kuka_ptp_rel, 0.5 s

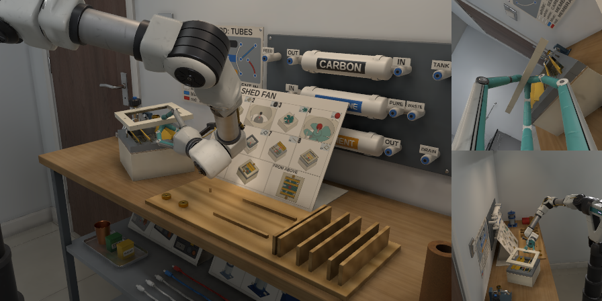R joints 47 77 -92 90 -147 -59 32, 482 -257 167, 57 82 9, 4 8 -100, 6, tips 0 -18 198, 6 2 196, -2 3 197. Torso joints 479. Base. Camera -600 -951 513, 86 39 -32, 41 -91 -1

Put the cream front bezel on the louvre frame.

PTP_REL {A1 -2.95, A2 -2.30, A3 -0.19, A4 -2.17, A5 3.61, A6 -1.15, A7 -1.78}
GRIP(46.0)
